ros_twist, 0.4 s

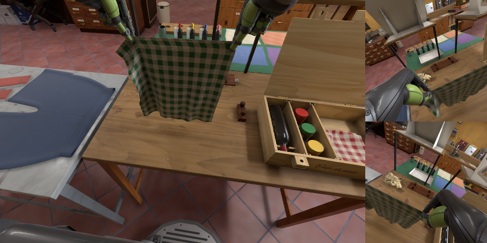R 505 -61 352, 0 25 -97, 100 -1 -1, 0, tips 20 40 125, 17 50 125, 7 45 63, -10 43 56, -22 42 51. L 507 207 356, 0 -32 -95, -100 1 0, 0, tips 17 -40 125, 17 -53 126, 6 -44 72, -10 -41 64, -22 -39 58. Base. Head 8 50. Camera 99 12 529, 63 9 -77, 14 -99 0

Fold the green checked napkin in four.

right_twist: {linear: {x: 0.000, y: 0.000, z: 0.000}, angular: {x: 0.00, y: 0.00, z: 0.00}}
right_gripper: {position: 0.000}
right_thumb: {thumb_x: 0.000, thumb_y: 0.000, thumb_z: 0.000}
right_index: {index_x: 0.000, index_y: 0.000, index_z: 0.000}
right_middle: {middle_x: 0.000, middle_y: 0.000, middle_z: 0.000}
right_ring: {ring_x: 0.000, ring_y: 0.000, ring_z: 0.000}
right_little: {little_x: 0.000, little_y: 0.000, little_z: 0.000}
left_twist: {linear: {x: 0.002, y: 0.011, z: 0.000}, angular: {x: 0.00, y: 0.00, z: 0.00}}
left_gripper: {position: 0.000}
left_thumb: {thumb_x: 0.000, thumb_y: 0.000, thumb_z: 0.000}
left_index: {index_x: 0.000, index_y: 0.000, index_z: 0.000}
left_middle: {middle_x: 0.000, middle_y: 0.000, middle_z: 0.000}
left_ring: {ring_x: 0.000, ring_y: 0.000, ring_z: 0.000}
left_little: {little_x: 0.000, little_y: 0.000, little_z: 0.000}
cmd_vel: {linear: {x: 0.000, y: 0.000}, angular: {z: 0.000}}
head: {pan: 0.00, tilt: 0.00}
